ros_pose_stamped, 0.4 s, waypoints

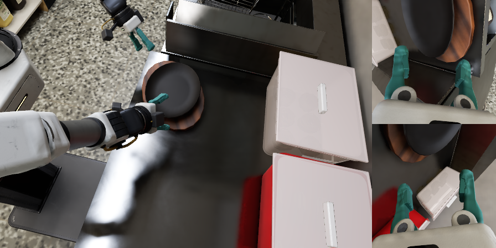R 445 211 948, 42 68 -60, -24 73 64, 72. L 322 427 949, 62 -21 -76, -64 43 -64, 72. Camera 519 -92 1514, -1 45 -89, 97 21 9
right_pose: {position: {x: 0.4446, y: 0.2109, z: 0.9482}, orientation: {x: -0.033, y: 0.895, z: 0.369, w: 0.249}}
right_gripper: {position: 0.0718}
left_pose: {position: {x: 0.3224, y: 0.4266, z: 0.9490}, orientation: {x: -0.465, y: 0.814, z: -0.260, w: 0.232}}
left_gripper: {position: 0.0720}

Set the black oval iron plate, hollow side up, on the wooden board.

finished: true
